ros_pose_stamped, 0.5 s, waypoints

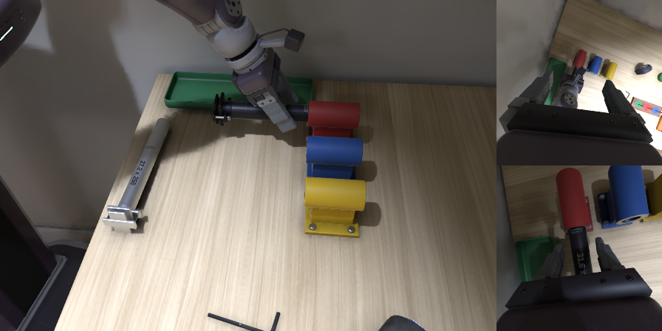R 541 220 867, 50 8 -86, 15 -99 0, 60. L 510 206 1168, 44 15 -88, 32 -95 0, 94. Camera 651 -389 1407, -20 64 -74, 97 26 -4
right_pose: {position: {x: 0.5406, y: 0.2201, z: 0.8666}, orientation: {x: -0.962, y: -0.071, z: -0.262, w: 0.022}}
right_gripper: {position: 0.0598}
left_pose: {position: {x: 0.5098, y: 0.2056, z: 1.1678}, orientation: {x: -0.958, y: -0.158, z: -0.237, w: 0.041}}
left_gripper: {position: 0.0940}

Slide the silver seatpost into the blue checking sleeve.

right_pose: {position: {x: 0.5145, y: 0.2110, z: 0.9273}, orientation: {x: -0.952, y: -0.163, z: -0.258, w: 0.042}}
left_pose: {position: {x: 0.5094, y: 0.2054, z: 1.1680}, orientation: {x: -0.958, y: -0.158, z: -0.237, w: 0.041}}
